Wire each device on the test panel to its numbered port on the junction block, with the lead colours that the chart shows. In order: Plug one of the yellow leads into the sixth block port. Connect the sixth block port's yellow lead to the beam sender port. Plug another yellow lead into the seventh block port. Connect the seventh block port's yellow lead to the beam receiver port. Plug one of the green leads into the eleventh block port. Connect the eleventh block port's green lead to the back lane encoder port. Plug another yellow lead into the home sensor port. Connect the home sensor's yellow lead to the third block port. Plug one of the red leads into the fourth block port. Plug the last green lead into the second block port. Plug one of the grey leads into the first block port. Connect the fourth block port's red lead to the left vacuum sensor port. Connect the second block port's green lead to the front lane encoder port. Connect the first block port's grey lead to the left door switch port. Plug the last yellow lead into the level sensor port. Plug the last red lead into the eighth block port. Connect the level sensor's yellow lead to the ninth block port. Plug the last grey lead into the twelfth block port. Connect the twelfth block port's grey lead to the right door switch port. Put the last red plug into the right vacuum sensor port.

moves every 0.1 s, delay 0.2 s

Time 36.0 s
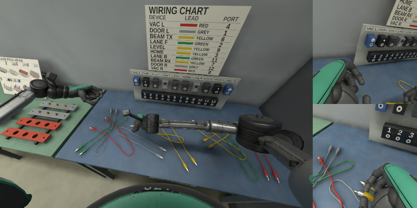C546 R471625327445583494515517597002t518534606i519556609m506545563r490542556l478541551e578574289 L426594347573565480477495403011t517472606i517434608m506457574r490460566l478461560e380563250 E500545

R531501517494527501500e505502496
R531501517494527501500e504503496
R531501517494527502500e504504496
R531501517495527502500e503504496
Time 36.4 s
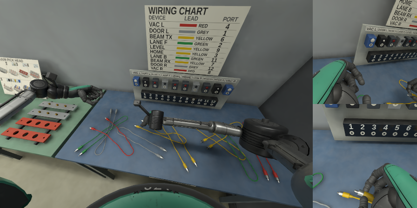C546 R484626335444583508550526583002t518534606i519556609m506545563r490542556l478541551e580575287 L426595347573565480477495403011t517472606i517434608m506457574r490460566l478461560e380563250 E500545

R531501518495527503500e502503496
R531501517495527503500e502503497
R531501517496527504500e502503497
R530501517497527504500
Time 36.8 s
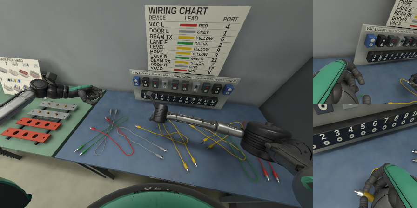C546 R497626343447581523576534555002t518534606i519556609m506545563r490542556l478541551e581577285 L426595347573565480477495403011t517472606i517434608m506457574r490460566l478461560e380563250 E500545

R530501517497526505500
R530501517497526505500
R530501517497527505500
R529501517498526505500e498501500
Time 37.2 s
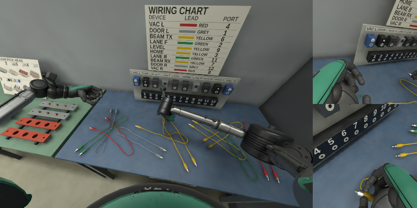C546 R510627351453579538588542521002t518534606i519556609m506545563r490542556l478541551e582578284 L426594347573565480477495403011t517472606i517434608m506457574r490460566l478461560e380563250 E500545

R526503519499523505500e496502500
R523504521500520504500e491507498
R518508522500515503500e486510498
R514510524500510502500e483509500
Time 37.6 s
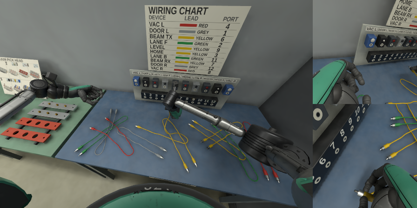C546 R521628360462577551587549490002t518534606i519556609m506545563r490542556l478541551e580580283 L426595347573565480477495403011t517472606i517434608m506457574r490460566l478461560e380563250 E500545

R510512526500505501500e483504504
R507513525500502500500
R503508517
hold
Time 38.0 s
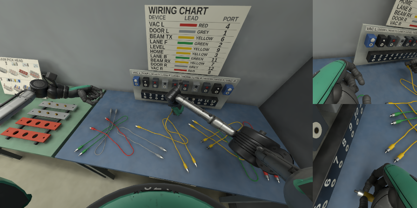C546 R526633371466577554584551480002t518534606i519556609m506545563r490542556l478541551e573582284 L426594347573565480477495403011t517472606i517434608m506457574r490460566l478461560e380563250 E500545

hold
hold
hold
hold
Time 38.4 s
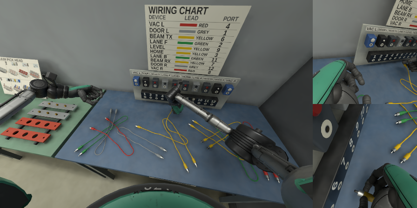C546 R526633373466577554584550481002t518534606i519556609m506545563r490542556l478541551e572581285 L426594347573565480477495403011t517472606i517434608m506457574r490460566l478461560e380563250 E500545

hold
R499499500
hold
hold
hold
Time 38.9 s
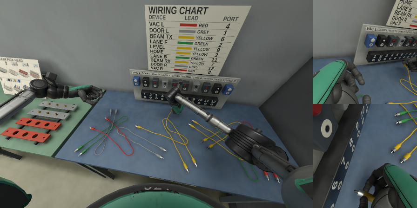C546 R526633373466577554584550481002t518534606i519556609m506545563r490542556l478541551e572581285 L426594347573565480477495403011t517472606i517434608m506457574r490460566l478461560e380563250 E500545

R502499505503499499500
R503499510506498498500
R505499512507498498500
R504498511506499499500
R503499509
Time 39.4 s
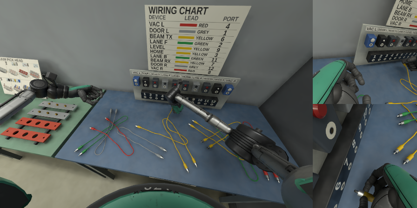C546 R527633375466575558585550485002t518534606i519556609m506545563r490542556l478541551e572581285 L426594347573565480477495403011t517472606i517434608m506457574r490460566l478461560e380563250 E500545

R502499507
R501499506
R501499506
R501500505
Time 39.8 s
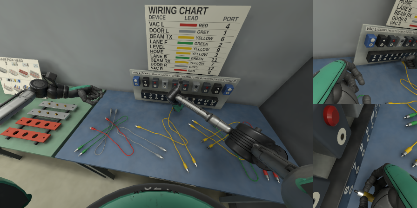C546 R528632379467572560586550487002t518534606i519556609m506545563r490542556l478541551e571580286 L426594347573565480477495403011t517472606i517434608m506457574r490460566l478461560e380563250 E500545

R501500504
R501499503
hold
hold
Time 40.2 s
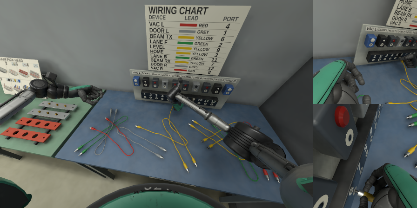C546 R528633381467573560586550487002t517534606i519556609m506545563r490542556l478541551e570580287 L426594347573565480477495403011t517472606i517434608m506457574r490460566l478461560e380563250 E500545

R501498503
R502497505
R502496508
R502495510t504517490
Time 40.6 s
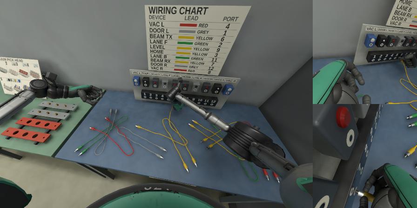C546 R528633381467573560586550487001t517534606i519556609m506545563r490542556l478541551e570580287 L426594347573565480477495403011t517472606i517434608m506457574r490460566l478461560e380563250 E500545

R502496511
R501497512501499500500
hold
hold
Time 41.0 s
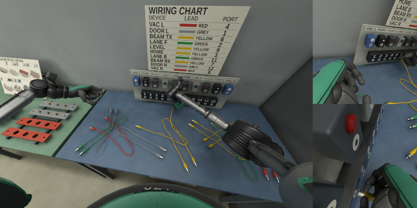C546 R529632384467573560586550487001t516534606i519556609m506545563r490542556l478541551e569579288 L426594347573565480477495403011t517472606i517434608m506457574r490460566l478461560e380563251 E500545

R500498504
R500499501
R500499500
Rt502517490
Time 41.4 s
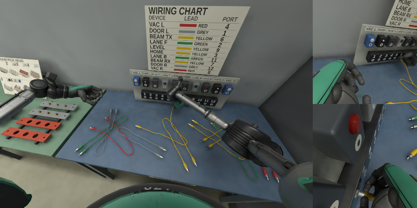C546 R529632383467572560586550488002t517534606i519556609m506545563r490542556l478541551e570579288 L426594347573565480477495403011t517472606i517434608m506457574r490460566l478461560e380563251 E500545

hold
hold
R500499502500500500500t501509495i502489493
Rt501500500i500499500
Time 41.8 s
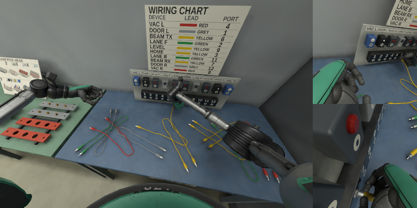C546 R529632383466572560586550488002t517534606i519556610m506545563r490542556l478541551e570579287 L426594347573565480477495403011t517472606i517434608m506457574r490460566l478461560e380563250 E500545

Rt500499500i500501500
Rt500498500i500501500
R500500501t500497500i500501499
Rt500497501i500501499
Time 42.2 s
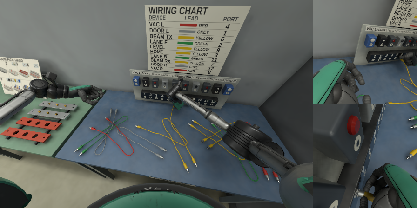C546 R529631383467572560586550488004t517533607i518558610m506545563r490542556l478541551e570579288 L426594347573565480477495403011t517472606i517434608m506457574r490460566l478461560e380563250 E500545

Rt500492500i499509498m500499504r500500503l500499501
Rt500495499i499509498m500499506r500499504l500498505
Rt501499499i500505499m500500506r500497504
Rt501503500m500500506r500499505
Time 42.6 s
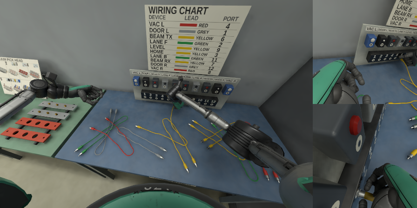C546 R529632383466572560586550488015t517526606i517566608m506544566r490542559l478540553e570579287 L426594347573565480477495403011t517472606i517434608m506457574r490460566l478461560e380563250 E500545

Ri500499500m500500505r500499504l501500502
Ri500499500m500500503r500501503
R501499500m500500503r500500502l500500502
R502497499m499500503r500500502l500500502
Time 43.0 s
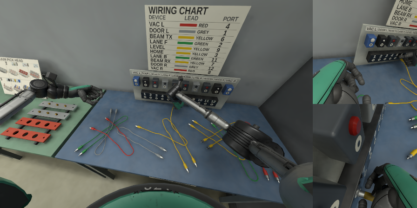C546 R529631383466572560586550488012t518528606i518566608m507544572r490540564l479539557e570579288 L426594347573565480477495403011t517472606i517434608m506457574r490460566l478461560e380563250 E500545

R505490494m499500504
R508482486m500500501e520498495
R509477478l500500501
R508475472500499499500
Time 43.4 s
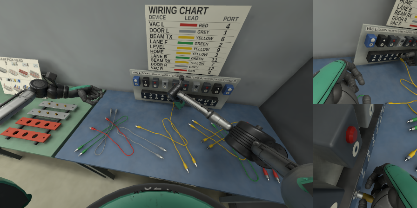C546 R531627380467572560586550488011t518529606i518566608m506544575r490540566l479539559e574579286 L426595347573565479477495403011t517472606i517434608m506457574r490460566l478461560e380563250 E500545

R499476471500493497500
R485479475499485495500
R473486479499479492500
R466495480500476491500e502497502
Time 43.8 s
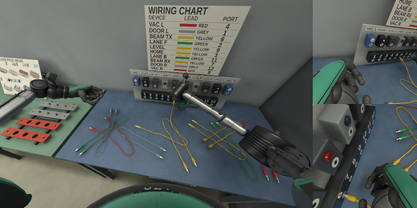C546 R530618369463574557589546497011t518529606i518566608m506544575r490540566l478539560e583579282 L426594347573565480477495403011t517472606i517434608m506457574r490460566l478461560e380563250 E500545

R464500480501475491500e500497502
R464501479502475491500e499499502
R464500479503475491500e497499502
R464502479504476492500e497500502
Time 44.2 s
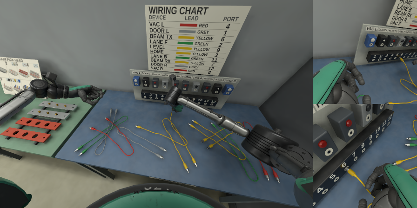C546 R515617360456578544590534529011t518529606i518566608m506544575r490540566l478539560e583578283 L426595347573565480477495403011t517472606i517434608m506457574r490460566l478461560e380563250 E500545

R463500480505476493500e496499503
R463502479505475493500e496500503
R464501479506475493500e496499503
R464501479506475493500e495499503
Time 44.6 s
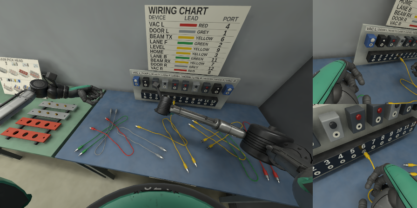C546 R500618350452581533577521561011t518529606i518566608m506544575r490540566l478539560e581578284 L426594347573565480477495403011t517472606i517434608m506457574r490460566l478461560e380563250 E500545

R465504480507475494500e495499502
R468511481507475495500e497500501
R474519485507478496500e499502499
R480528490506482498500e498506497
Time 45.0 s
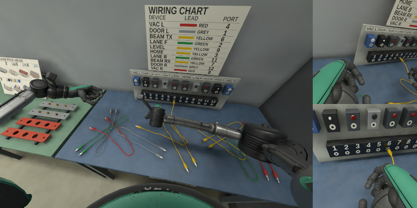C546 R485620341449583523551507586011t518529606i518566608m506544575r490540566l478539560e579578285 L426594347573565480477495403011t517472606i517434608m506457574r490460566l478461560e380563250 E500545

R486534495504488499500e496508495
R492536499e492510494
R496528501501499500500e492508495
R498514501
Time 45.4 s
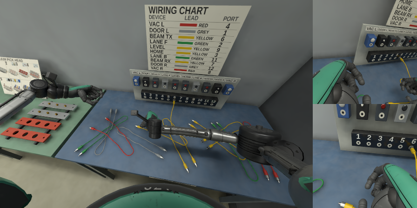C546 R478633338448583519534500594011t518529606i518566608m506544575r490540566l478539560e577581284 L426594347573565480477495403011t517472606i517434608m506457574r490460566l478461560e380563250 E500545

hold
hold
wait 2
R491507502500501500500
R482515503
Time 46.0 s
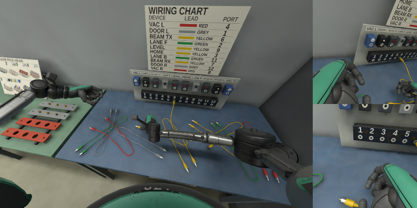C546 R478637338448583519534500594011t518529606i518566608m506544575r490540566l478539560e575582283 L426595347573565480477495403011t517472606i517434608m506457574r490460566l478461560e380563250 E500545

R477518503500501500500
R480517503500502500500
R486515502
R493514501
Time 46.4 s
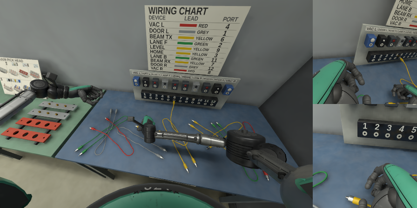C546 R471643340448583520536500593011t518529606i518566608m506544575r490540566l478539560e566585283 L426595347573565480477495403011t517472606i517434608m506457574r490460566l478461560e380563250 E500545

R498513500e494502499
R500512499e496501500
hold
R500503500
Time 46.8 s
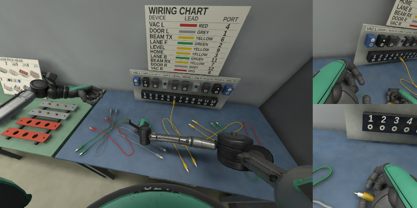C546 R468649340448583520537500593011t518529606i518566608m506544574r490540566l478539560e562587282 L426595347573565480477495403011t517472606i517434608m506457574r490460566l478461560e380563250 E500545

R500503500
Rt499505500i500495500
hold
Rt500503500i501495500
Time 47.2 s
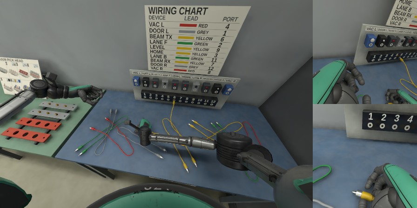C546 R468649340448583521537500593011t518529606i518566608m506544573r491540566l478539560e562587283 L426594347573565480477495403011t517472606i517434608m506457574r490460566l478461560e380563250 E500545

Rt500498500i501495500
Ri501495500
Ri500495500
Rt499499500i500495500
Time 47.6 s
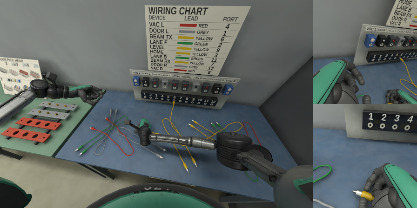C546 R468649340448583521537500593006t518530606i519559608m506544573r491540566l478539560e562587283 L426594347573565480477495403011t517472606i517434608m506457574r490460566l478461560e380563250 E500545

Rt499500500i500499499
Rt500508497i501493496m500500499r500500499l501500499
Rt501515494i503488492m500500497r500500497l501500497
Rt502519491i504484489m500500497
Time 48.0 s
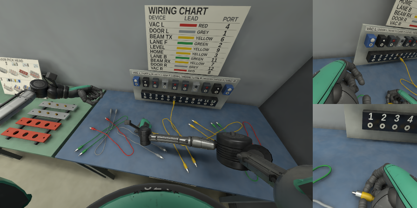C546 R468649340448583521537500593005t518529606i519555608m506544574r491540565l478539560e562587282 L426595347573565480477495403011t517472606i517434608m506457574r490460566l478461560e380563250 E500545

Rt501518491i504483489m500500497r500500497l501500497
Rm500500497r500500497
Rt501518490i504482489m500500497l500500498
Rm500500497r499500497l500500498
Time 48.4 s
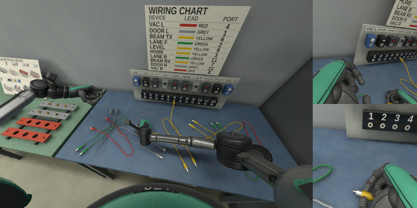C546 R468649340448583521537500593002t518533606i519555608m506544570r491540562l479539556e562587282 L426594347573565480477495403011t517472606i517434608m506457574r490460566l478461560e380563250 E500545

hold
R500500500m500500497r500501497l500501498
R500497500
R500490500m500500497r500501498l500501498
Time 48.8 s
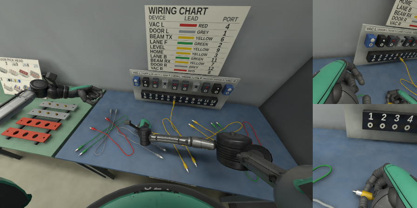C546 R468649340448583521537500593001t518534606i519556608m507544566r490540558l479540553e562587282 L426594347573565480477495403011t517472606i517434608m506457574r490460566l478461560e380563250 E500545

R500482500t501513492i503485490m500501498r499501499l500501498
R501476500t501509495i503489493m500501498r499501498
R501471500t501507496i502490494r500501499l500501499
R500476500r500502499e505492507
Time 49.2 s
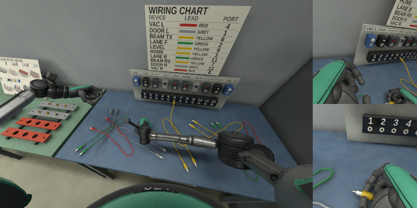C546 R468643340448583521537500593002t518534606i518556609m507545563r490541556l478541551e564585283 L426595347573565480477495403011t517472606i517434608m506457574r490460566l478461560e380563250 E500545

R499487500t500508496i502488494
Rt500507496i502489494
hold
hold
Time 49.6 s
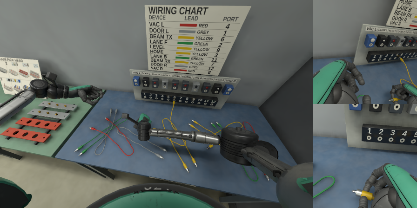C546 R468636340448583521537500593002t518534606i519556609m507545562r490543555l478542551e565583285 L426594347573565480477495403011t517472606i517434608m506457574r490460566l478461560e380563250 E500545

hold
hold
R506494506495509502500
R511487512491518503500
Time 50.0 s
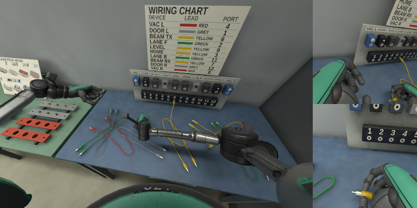C546 R468636340448583521537500593002t518534607i521556609m507545562r490543555l478542551e565583285 L426594347573565480477495403011t517472606i517434608m506457574r490460566l478461560e380563250 E500545

R512481514489523504500t502508495i500488492
R511480513489523505500t502510494i500486491e489497504
R511479512490523506500t502512493i502485490e489496505
R511479512490522507500t501514492i504484489e489496504
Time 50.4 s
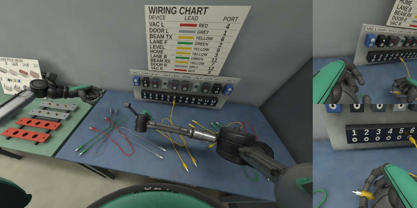C546 R473630346449583523561515578002t519534606i518556609m507545562r490543555l478542551e562583286 L426594347573565480477495403011t517472606i517434608m506457574r490460566l478461560e380563250 E500545

R511479512491522508500t501515491i504482488e489497503
R511479512492523508500t501514492i504483489e489497503
R511480512492523508500t501512494i503486491e489497504
R511480512493523509500t500507496i502489494
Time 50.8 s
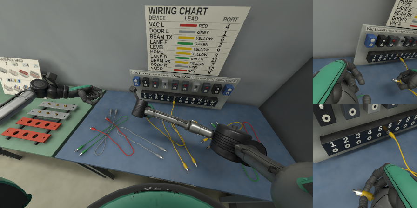C546 R477621351449581529580532551002t519534606i519556608m507545562r490543555l478542551e557582287 L426595347573565480477495403011t517472606i517434608m506457574r490460566l478461560e380563250 E500545

R511479512494523510500i502490494
R511480512495523510500t500508496i502489493
R510480512496523511500t500507497i502489494
R511480511496523511500t501508496i503488493
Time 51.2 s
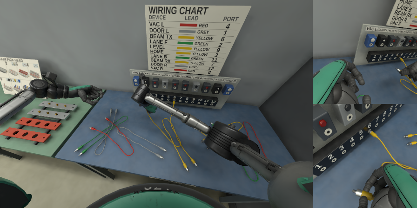C546 R482612357449577539586548519002t518534606i518556609m507545562r490543555l478542551e553581288 L426594347573565480477495403011t517472606i517434608m506457574r490460566l478461560e380563250 E500545

R510481511497522511500t501510495i503487492
R510483513499521510500t501512493i503485490e495495503
R509487515500519509500t501508496i503489493e496494504
R509491517500516508500t501507496
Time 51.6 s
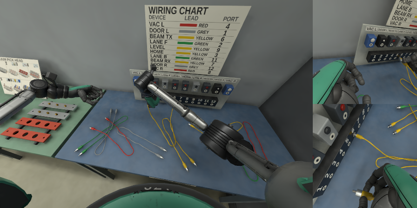C546 R486604362451571551578561490002t518533607i518556609m507545562r490543555l478542551e550580289 L426594347573565480477495403011t517472606i517434608m506457574r490460566l478461560e380563250 E500545

R508497519500511506500
R506502522501508504500
R505507524t503508495
R505510524500502501500t504509495i495489493e497488509
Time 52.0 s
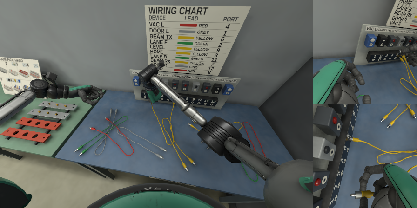C546 R490603371455566560569568477002t517533607i527554608m507545562r490543555l478542551e548577290 L426595347573565480477495403011t517472606i517434608m506457574r490460566l478461560e380563250 E500545

R503507515t504511494i495488492e500490507
R502502505t504513492i498485490
Rt503512493i503487493
R501500499t501508495i502491495
